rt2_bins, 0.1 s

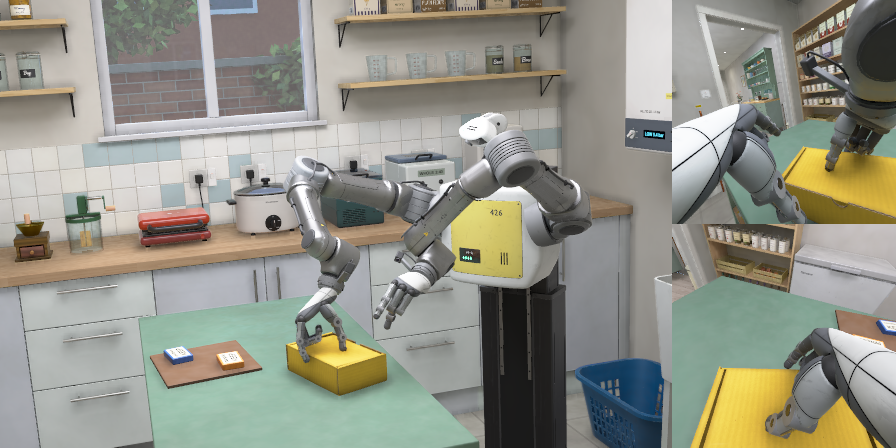R 730 -116 73, 15 41 -90, 77 -62 -16, 49, tips 11 6 134, 16 96 136, 7 47 80, -11 44 71. L 623 -23 132, 57 -31 -76, -81 -38 -45, 76, tips 8 12 132, 17 -114 133, 7 -47 80, -11 -43 71. Base. Camera 2143 1006 713, -78 -59 -19, -59 80 -6

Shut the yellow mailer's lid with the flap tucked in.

0 128 128 129 129 129 128 133 128 128 128 128 128 128 128 128 128 128 128 128 128 129 128 128 128 128 70 128 128 128 128 128 128 128 128 128 128 128 128 128 128 128
